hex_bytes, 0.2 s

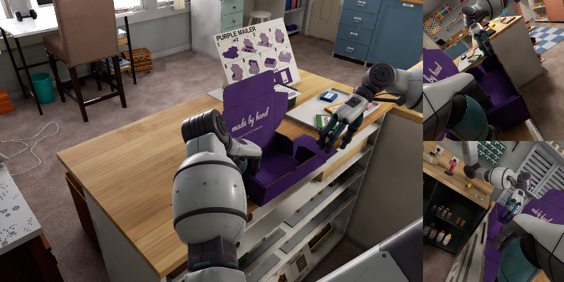R 398 612 864, -23 96 -15, -80 -28 -53, 70, tips 21 13 153, 30 103 154, 6 103 154. L 91 612 689, 3 100 4, -72 5 -69, 5, tips 22 -42 153, 30 -66 154, 6 -68 154. Base. Camera 652, 0 57 82, 100 0 0

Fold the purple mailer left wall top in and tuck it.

8117FB8048008008006948008008008008008008008008008128017FD7FF804839FFF800800800800800800800800800800800800
